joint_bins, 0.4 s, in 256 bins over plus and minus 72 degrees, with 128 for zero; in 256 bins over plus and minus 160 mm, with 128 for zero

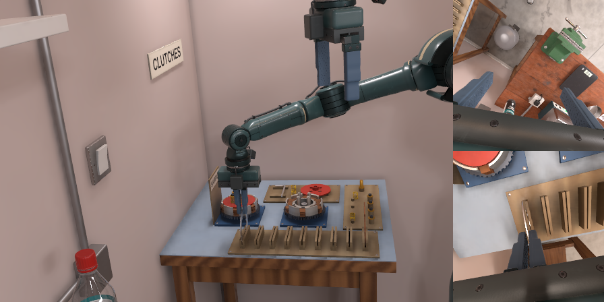R joints 69 34 -74 49 74 -81 -54, 595 -334 99, 0 -1 -100, -92 38 -1, 5. L joints 139 22 -127 58 -45 103 -154, 516 213 537, 0 0 -100, 0 100 0, 110. Torso joints 500. Base. Camera 823 1022 724, -14 -94 -31, -98 18 -9

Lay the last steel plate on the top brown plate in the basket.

130 130 129 132 128 124 130 0 128 128 128 128 128 128 128 255 128 128 128 128
